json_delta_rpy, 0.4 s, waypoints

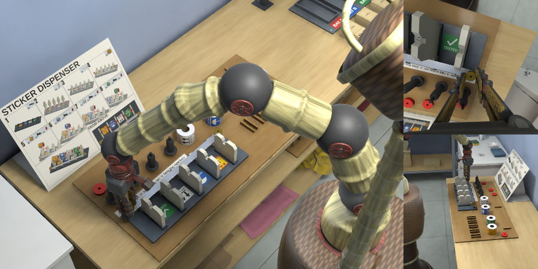R 587 273 74, 0 0 -100, -20 98 0, 25. Base. Camera -102 821 1492, 38 -49 -79, -80 -60 -1

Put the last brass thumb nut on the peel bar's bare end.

{"arm": {"position": {"x": -0.2, "y": 1.1, "z": -1.0}, "rotation": {"roll": 0.0, "pitch": 0.0, "yaw": -14.1}, "grip": 0.30}}
